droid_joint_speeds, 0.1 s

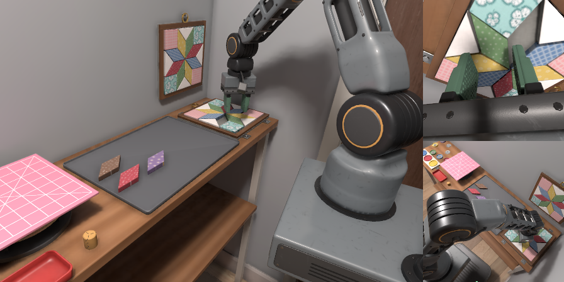R joints 35 29 105 -1 47 19, 426 -256 61, -2 0 -100, 80 60 -1, 45. Torso joints 489. Camera 140 590 409, 34 -81 -47, -90 -43 7

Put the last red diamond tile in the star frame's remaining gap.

[-0.27, -0.10, 0.18, -0.01, -0.08, -0.40, 0.52, 0.000]
